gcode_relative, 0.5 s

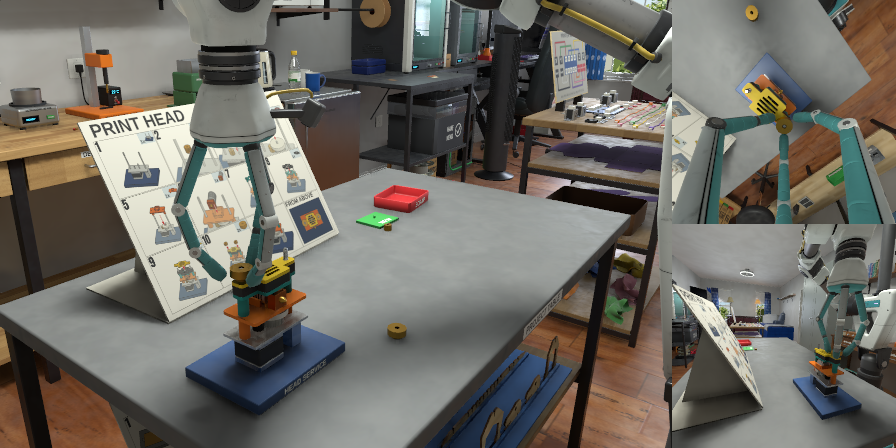R 440 268 144, 0 -1 -100, -38 92 -1, 32, tips 0 -22 199, 20 11 199, -19 11 200. Base. Camera -46 624 415, 65 -68 -34, -72 -69 0

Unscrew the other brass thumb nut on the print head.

G91 G1 X0.0 Y0.0 Z0.0 A0.0 B0.0 C0.0 S5.6
M100 (thumb) 0.0 13.0 -2.5
M100 (index) -13.9 -8.4 -4.0
M100 (middle) 15.0 -8.3 -4.6
